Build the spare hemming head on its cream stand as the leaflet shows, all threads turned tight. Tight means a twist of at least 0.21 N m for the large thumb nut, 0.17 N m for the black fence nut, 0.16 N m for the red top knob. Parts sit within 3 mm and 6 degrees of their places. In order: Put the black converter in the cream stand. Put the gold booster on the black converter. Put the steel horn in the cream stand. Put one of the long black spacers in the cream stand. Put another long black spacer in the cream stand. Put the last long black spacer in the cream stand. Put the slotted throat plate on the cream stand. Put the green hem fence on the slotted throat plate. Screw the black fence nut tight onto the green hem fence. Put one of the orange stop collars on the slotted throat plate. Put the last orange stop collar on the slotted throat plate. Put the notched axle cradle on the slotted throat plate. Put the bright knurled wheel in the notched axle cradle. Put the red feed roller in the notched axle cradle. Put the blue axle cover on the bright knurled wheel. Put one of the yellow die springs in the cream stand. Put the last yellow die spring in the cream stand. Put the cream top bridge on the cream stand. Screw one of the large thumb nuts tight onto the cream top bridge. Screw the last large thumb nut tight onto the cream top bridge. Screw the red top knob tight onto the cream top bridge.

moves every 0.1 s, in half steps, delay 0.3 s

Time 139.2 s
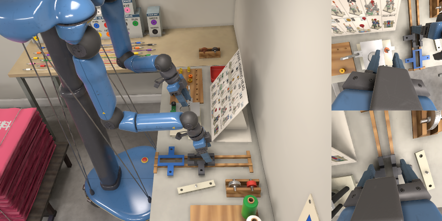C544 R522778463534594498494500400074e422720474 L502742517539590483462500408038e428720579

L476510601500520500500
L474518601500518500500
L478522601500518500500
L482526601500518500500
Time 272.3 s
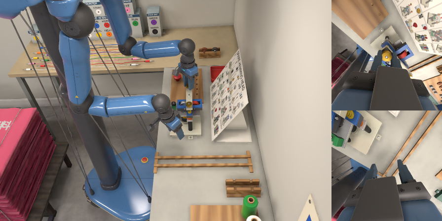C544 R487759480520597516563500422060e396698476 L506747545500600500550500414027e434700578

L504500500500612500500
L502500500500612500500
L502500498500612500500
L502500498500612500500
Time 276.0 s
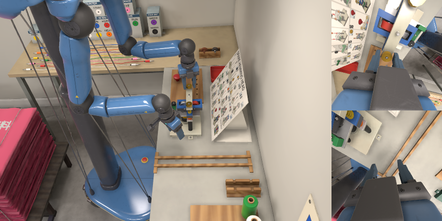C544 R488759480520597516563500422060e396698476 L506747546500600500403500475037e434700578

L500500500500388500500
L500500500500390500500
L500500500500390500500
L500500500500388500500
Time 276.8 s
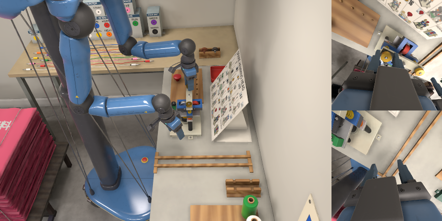C544 R488759480520597516563500422060e396698476 L506747546500600500536500407037e434700578

L500500500500388500500
L500500500500390500500
L500500500500390500500
L500500500500396500500
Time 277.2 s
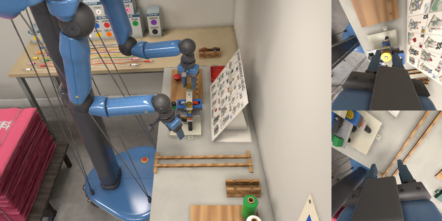C544 R488759480520597516563500422060e396698476 L506747546500600500594500466037e434700578

L500498500500434500500
hold
hold
L500500500
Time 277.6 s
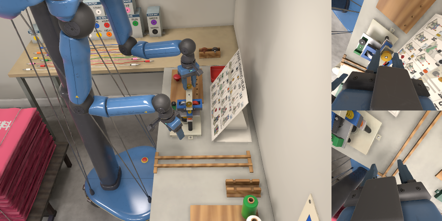C544 R488759480520597516563500422060e396698476 L506747546500600500589500545037e434700578

L500500500500500500478
hold
hold
hold
hold
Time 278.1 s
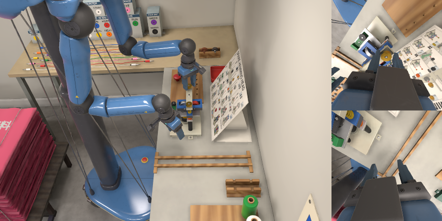C544 R488759480520597516563500422060e396698476 L506747546500600500584500554037e434700578

hold
L500500500502508498500
L500500500500546498500
L500500500500588500500
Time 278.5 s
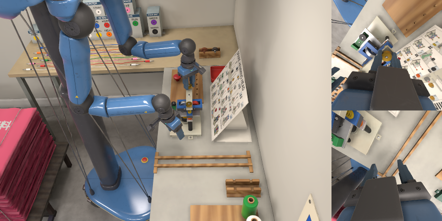C544 R488759480520597516563500422060e396698476 L506747545499600500584501554027e434700578

L500500502500608500500
L502500502500612500500
L502500502500612500500
L502500502500612500500
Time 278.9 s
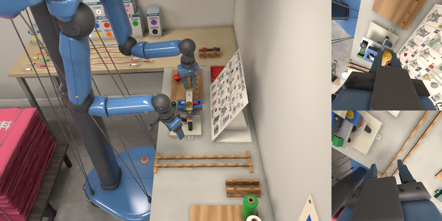C544 R488759480520597516563500422060e396698476 L506747545500600500599500512027e434700578

L502500502500610500500
L502500500500612500500
L502500500500612500500
L504500500500612500500
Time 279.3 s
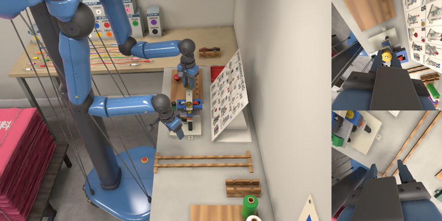C544 R487759480520597516563500422060e396698476 L506747545500600500575500434027e434700578

L504500500500612500500
L504500500500612500500
L504500500500612500500
L504500500500612500500
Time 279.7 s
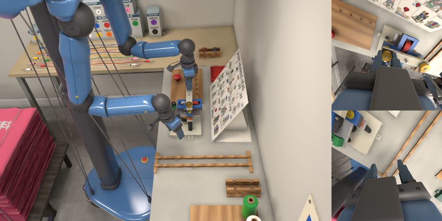C544 R487759480520597516563500422060e396698476 L506747546500600500500500400027e434700578

L504500498500612500500
L504500498500610500500
L502500498500612502500
L502500498500612502500
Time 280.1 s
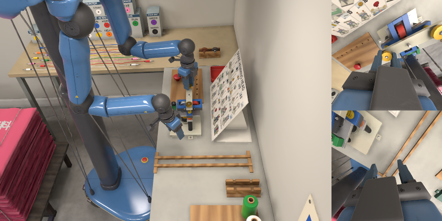C544 R487759480520597516563500422060e396698476 L506747546500600500425500434027e434700578

L502500498500612500500
L502500498500612500500
L502500498500612500500
L502500498500612502500
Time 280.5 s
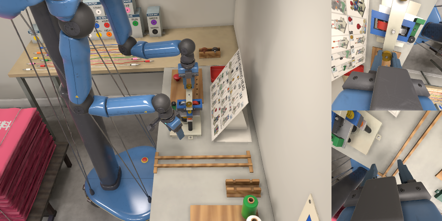C544 R488759480520597516563500422060e396698476 L506747546500600500401500512027e434700578

L500500498500612502500
L500502498500612500500
L500502498500612502500
L500502498500604502500
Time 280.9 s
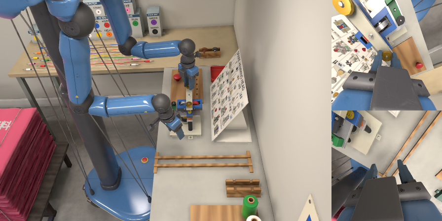C544 R488759480520597516563500422060e396698476 L506747546500600500443500582027e434700578

L500500500500564500500
L500500500500522500500
hold
hold
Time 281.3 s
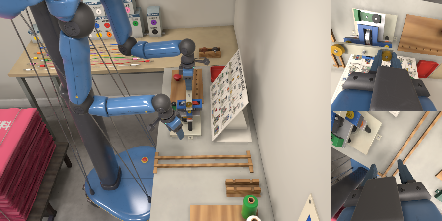C544 R488759480520597516563500422060e396698476 L506747546500600500517500599027e434700578

L500500500500500500510
hold
hold
hold
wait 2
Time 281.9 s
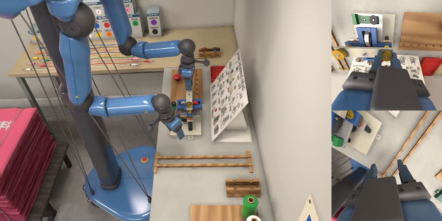C544 R488759480520597516563500422060e396698476 L506747546500600500521500598031e434700578

L500500500500474500500
L500500500500430500500
L500500500500398500500
L500500500500388500500
L500500500500388500500
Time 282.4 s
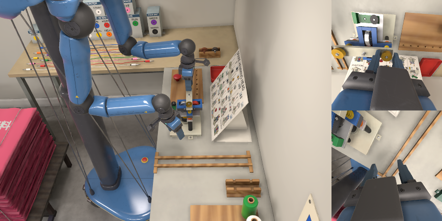C544 R488759480520597516563500422060e396698476 L506747546500600500513500599037e434700578

L500498500500388500500
L500498500500386500500
L500500500500386500500
L500500500500386500500
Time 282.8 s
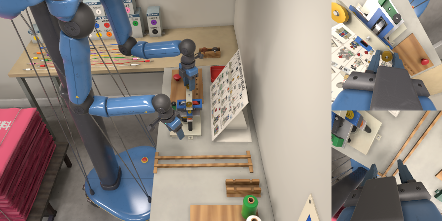C544 R488759480520597516563500422060e396698476 L506747546500600500438500578037e434700578

L498500500500388500500
L498500500500388500500
L500500500500386500500
L500498500500386500500
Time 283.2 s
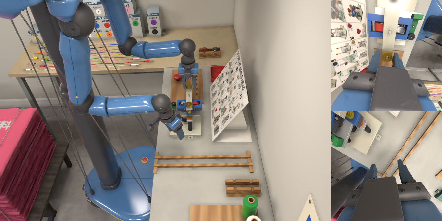C544 R488759480520597516563500422060e396698476 L506747546500600500400500504037e434700578

L500498500500388500500
L500500500500388500500
L500500500500386500500
L500500500500386500500
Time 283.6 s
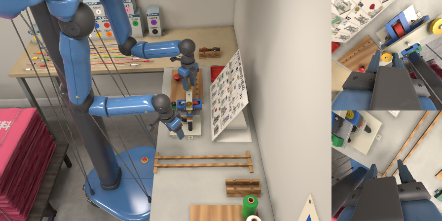C544 R488759480520597516563500422060e396698476 L506747546500600500431500427037e434700578

L500498500500388500500
L500498500500388500500
L500500500500388500500
L500500500500386500500
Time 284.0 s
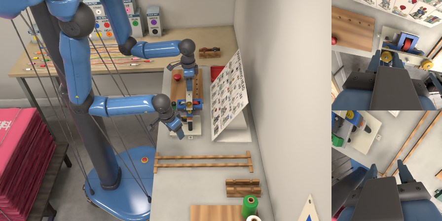C544 R488759480520597516563500422060e396698476 L506747546500600500510500401037e434700578

L500500500500386500500
L500500500500412500500
L500500500500458500500
hold
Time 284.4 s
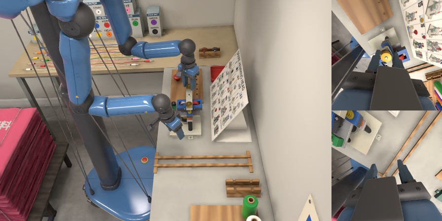C544 R488759480520597516563500422060e396698476 L506747546500600500582500442037e434700578

hold
L500498500500502500478
hold
L500500500500500500500
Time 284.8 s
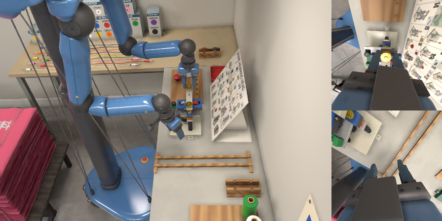C544 R488759480520597516563500422060e396698476 L506747546500600500598500479037e434700578

hold
hold
hold
L502500500500508498500
L502500500500548498500
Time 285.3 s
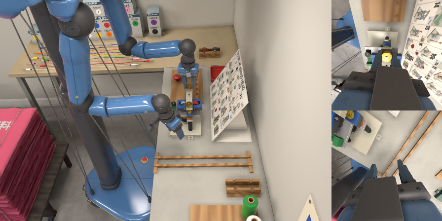C544 R487759480520597516563500422060e396698476 L506747546499600500598501479027e434700578

L502500500500590498500
L502500500498610500500
L502500500498614500500
L502500500498612500500
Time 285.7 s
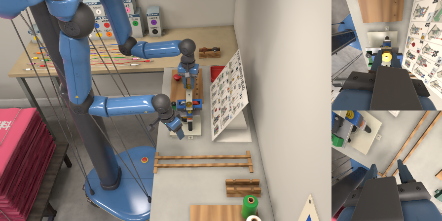C544 R488759480520597516563500422060e396698476 L506747546499600500593501464027e434700578

L502500500498614500500
L502500500498614500500
L502500500498614500500
L502500500498614500500
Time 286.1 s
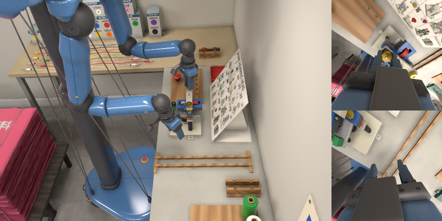C544 R487759480520597516563500422060e396698476 L506747546500600500536501407027e434700578

L502500500498614500500
L502500500498614500500
L502500500498614500500
L502500500498612500500
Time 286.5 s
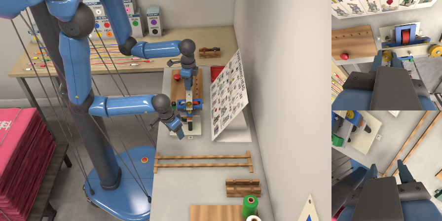C544 R487759480520597516563500422060e396698476 L506747546500600501453500412027e434700578

L502500500498614500500
L502500500498614500500
L502500500500614500500
L502500500500614500500
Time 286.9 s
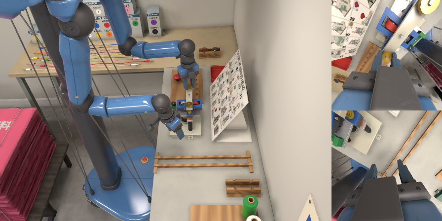C544 R487759480520597516563500422060e396698476 L506747546500600501403500478027e434700578

L502500500500614502500
L502500500500614502500
L502502500500614500500
L502502500500614500500
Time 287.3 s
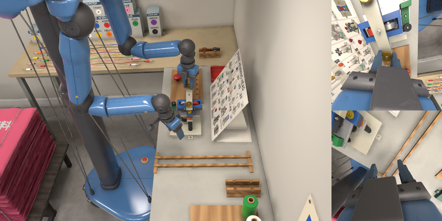C544 R487759480520597516563500422060e396698476 L506747546500600500419500559027e434700578

L502502500500606500500
L502502500500566500500
hold
L502500500500504500500
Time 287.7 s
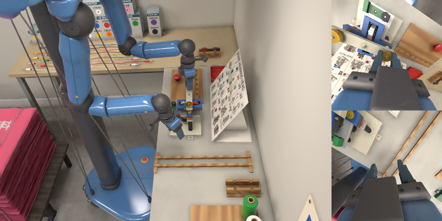C544 R487759480520597516563500422060e396698476 L506747546500600500492500600027e434700578

hold
hold
L502500500500500500510
hold
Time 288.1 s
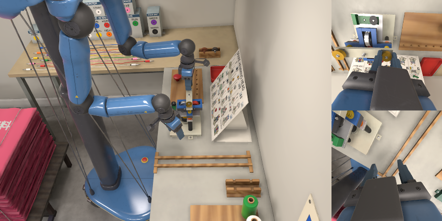C544 R487759480520597516563500422060e396698476 L506747546500600500521500598027e434700578

hold
hold
hold
hold
L498500500500492500500
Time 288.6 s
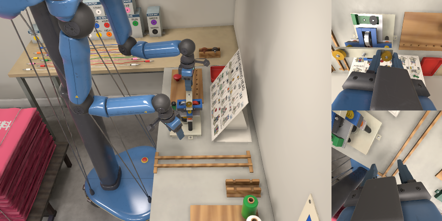C544 R488759480520597516563500422060e396698476 L506747546500600500522500598037e434700578

L498500500500452500500
L500500500500410500500
L500500500500392500500
L500500500500390500500
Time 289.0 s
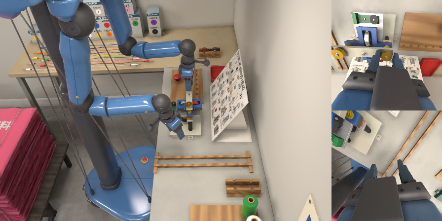C544 R488759480520597516563500422060e396698476 L506747546500600500514500599037e434700578

L500500500500388500500
L500500500500388500500
L500498500500390500500
L498498500500390500500
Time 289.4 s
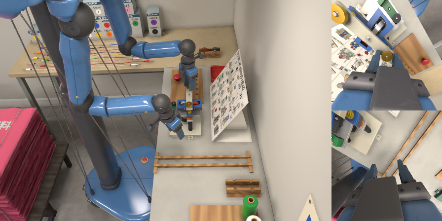C544 R488759480520597516563500422060e396698476 L506748546500600500439500579037e434700578

L500500500500388500500
L500500500500388500500
L500500500500388500500
L500500500500388500500
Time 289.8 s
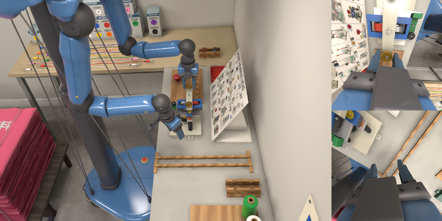C544 R488759480520597516563500422060e396698476 L506747546500600500400500507037e434700578

L500500500500388500500
L500498500500388500500
L498498500500390500500
L500500500500390500500
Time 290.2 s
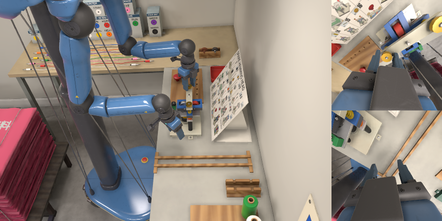C544 R488759480520597516563500422060e396698476 L506748546500600500429500429037e434700578

L500500500500388500500
L500500500500388500500
L500500500500388500500
L500498500500388500500
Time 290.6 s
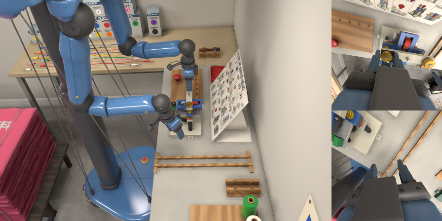C544 R488759480520597516563500422060e396698476 L506747546500600500506500400037e434700578

L498498500500388500500
L498500500500388500500
L500500500500388500500
L500500500500390500500
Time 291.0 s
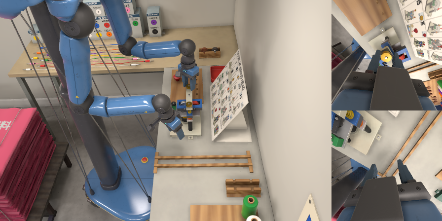C544 R488759480520597516563500422060e396698476 L506747546500600500578500438037e434700578

L500500500500390500500
L500500500500396500500
L500498500500434500500
hold
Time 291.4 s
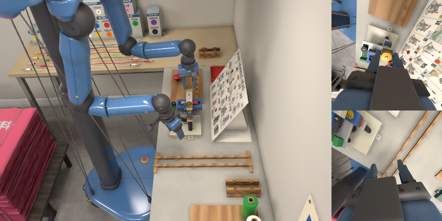C544 R488759480520597516563500422060e396698476 L506747546500600500596500528037e434700578

hold
hold
L500500500500500500478
hold
